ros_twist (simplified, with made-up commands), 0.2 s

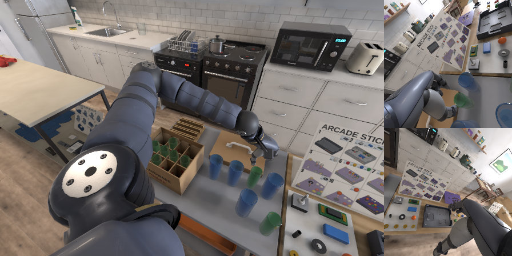R 451 -218 1270, 0 0 -100, 100 0 0, 96, tips 15 -12 123, 21 106 124, 4 106 125, -13 107 122, -28 104 102. L 525 216 974, 0 0 -100, -93 37 0, 29, tips 15 -16 124, 15 -77 125, 6 -43 74, -10 -40 66, -21 -39 60. Base. Head 54 42. Camera 99 67 1473, 43 60 -67, 81 -58 0

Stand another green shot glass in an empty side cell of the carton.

right_twist: {linear: {x: 0.000, y: 0.000, z: 0.000}, angular: {x: 0.00, y: 0.00, z: 0.00}}
right_gripper: {position: 0.096}
right_thumb: {thumb_x: 0.000, thumb_y: 0.000, thumb_z: 0.000}
right_index: {index_x: 0.000, index_y: 0.000, index_z: 0.000}
right_middle: {middle_x: 0.000, middle_y: 0.000, middle_z: 0.000}
right_ring: {ring_x: 0.000, ring_y: 0.000, ring_z: 0.000}
right_little: {little_x: 0.000, little_y: 0.000, little_z: 0.000}
left_twist: {linear: {x: -0.001, y: -0.012, z: -0.063}, angular: {x: 0.00, y: 0.00, z: 0.00}}
left_gripper: {position: 0.029}
left_thumb: {thumb_x: 0.000, thumb_y: 0.000, thumb_z: 0.000}
left_index: {index_x: 0.000, index_y: 0.000, index_z: 0.000}
left_middle: {middle_x: 0.000, middle_y: 0.000, middle_z: 0.000}
left_ring: {ring_x: 0.000, ring_y: 0.000, ring_z: 0.000}
left_little: {little_x: 0.000, little_y: 0.000, little_z: 0.000}
cmd_vel: {linear: {x: 0.000, y: 0.000}, angular: {z: 0.00}}
head: {pan: 0.00, tilt: 0.00}
